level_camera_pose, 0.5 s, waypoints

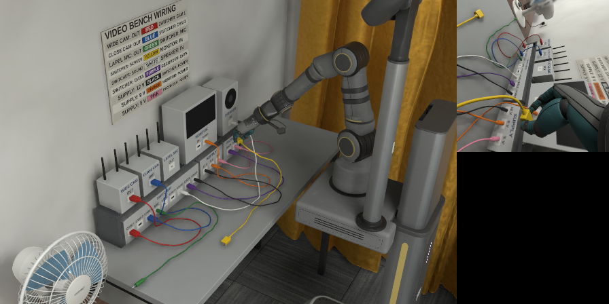R 37 978 1694, -28 86 43, -89 -7 -45, 8, tips 11 23 105, 14 51 105, 6 38 53. Base. Camera 1174, 0 52 85, 100 0 0
R509745674472586543411493455008t500500500i500500500m500500500 B500500500

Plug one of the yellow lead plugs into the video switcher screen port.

R485745652461586532428493431000t503518494i502483493
